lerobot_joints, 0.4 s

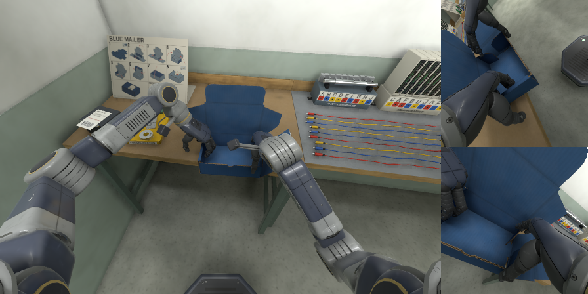R joints 27 32 -53 113 2 -93 41, 508 -117 923, 17 7 -98, 98 -14 15, 96, tips 15 -14 121, 21 108 123, 4 111 123, -13 110 120, -29 107 100. L joints 25 73 -71 66 89 -85 -59, 540 85 903, 3 16 -99, 9 98 16, 57, tips 15 -11 124, 23 -82 126, 6 -83 125, -10 -40 65, -22 -39 59. Torso joints 546. Base. Head 0 48. Camera 110 -1 1405, 67 0 -74, 0 -100 0
{"right_j1.pos": 27.0, "right_j2.pos": 32.3, "right_j3.pos": -53.1, "right_j4.pos": 113.3, "right_j5.pos": 2.1, "right_j6.pos": -92.6, "right_j7.pos": 41.2, "right_grip.pos": 100, "right_thumb_x.pos": 15.3, "right_thumb_y.pos": -14.4, "right_thumb_z.pos": 121.4, "right_index_x.pos": 20.8, "right_index_y.pos": 107.7, "right_index_z.pos": 123.4, "right_middle_x.pos": 4.1, "right_middle_y.pos": 110.6, "right_middle_z.pos": 123.4, "right_ring_x.pos": -12.6, "right_ring_y.pos": 110.1, "right_ring_z.pos": 120.0, "right_little_x.pos": -28.5, "right_little_y.pos": 107.1, "right_little_z.pos": 99.8, "left_j1.pos": 25.2, "left_j2.pos": 72.5, "left_j3.pos": -70.7, "left_j4.pos": 65.7, "left_j5.pos": 89.2, "left_j6.pos": -84.5, "left_j7.pos": -59.4, "left_grip.pos": 59, "left_thumb_x.pos": 14.7, "left_thumb_y.pos": -10.8, "left_thumb_z.pos": 124.2, "left_index_x.pos": 23.1, "left_index_y.pos": -82.2, "left_index_z.pos": 125.8, "left_middle_x.pos": 6.2, "left_middle_y.pos": -82.9, "left_middle_z.pos": 125.1, "left_ring_x.pos": -9.6, "left_ring_y.pos": -40.1, "left_ring_z.pos": 64.5, "left_little_x.pos": -21.6, "left_little_y.pos": -38.5, "left_little_z.pos": 58.9, "t1.pos": 545.7, "forward.pos": 0.0, "left.pos": 0.0, "turn_left.pos": 0.0, "pan.pos": 0.0, "tilt.pos": 48.0}

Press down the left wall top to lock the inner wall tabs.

{"right_j1.pos": 26.6, "right_j2.pos": 32.9, "right_j3.pos": -52.8, "right_j4.pos": 112.3, "right_j5.pos": 2.7, "right_j6.pos": -92.6, "right_j7.pos": 41.4, "right_grip.pos": 100, "right_thumb_x.pos": 15.3, "right_thumb_y.pos": -15.4, "right_thumb_z.pos": 121.4, "right_index_x.pos": 20.8, "right_index_y.pos": 109.4, "right_index_z.pos": 122.4, "right_middle_x.pos": 5.0, "right_middle_y.pos": 106.2, "right_middle_z.pos": 125.2, "right_ring_x.pos": -12.5, "right_ring_y.pos": 110.2, "right_ring_z.pos": 119.5, "right_little_x.pos": -28.3, "right_little_y.pos": 107.7, "right_little_z.pos": 99.4, "left_j1.pos": 24.6, "left_j2.pos": 71.1, "left_j3.pos": -71.6, "left_j4.pos": 63.7, "left_j5.pos": 88.2, "left_j6.pos": -83.9, "left_j7.pos": -60.8, "left_grip.pos": 59, "left_thumb_x.pos": 14.9, "left_thumb_y.pos": -11.2, "left_thumb_z.pos": 124.2, "left_index_x.pos": 23.1, "left_index_y.pos": -82.4, "left_index_z.pos": 125.8, "left_middle_x.pos": 6.1, "left_middle_y.pos": -82.2, "left_middle_z.pos": 125.4, "left_ring_x.pos": -10.6, "left_ring_y.pos": -39.8, "left_ring_z.pos": 67.1, "left_little_x.pos": -21.4, "left_little_y.pos": -38.6, "left_little_z.pos": 59.0, "t1.pos": 544.5, "forward.pos": 0.0, "left.pos": 0.0, "turn_left.pos": 0.0, "pan.pos": -0.1, "tilt.pos": 47.9}
